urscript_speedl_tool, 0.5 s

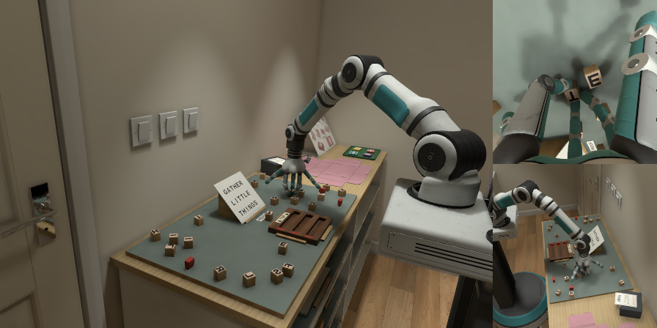R 211 522 1322, 1 100 0, -18 0 -98, 23, tips 0 -21 147, 111 -36 131, 10 14 147, -11 17 148, -113 -37 129. Base. Camera 566, 1 30 96, 100 -3 0

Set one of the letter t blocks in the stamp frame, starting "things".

speedl(in_tool([0.015, 0.031, -0.058, 0.00, 0.01, 0.21]), a=5)
rq_move(222)
set_thumb([0.000, 0.000, 0.000])
set_index([-0.007, 0.003, 0.007])
set_middle([0.000, 0.000, 0.000])
set_ring([0.001, -0.001, -0.002])
set_little([0.010, 0.002, 0.009])
set_base([0.000, 0.000, 0.000])
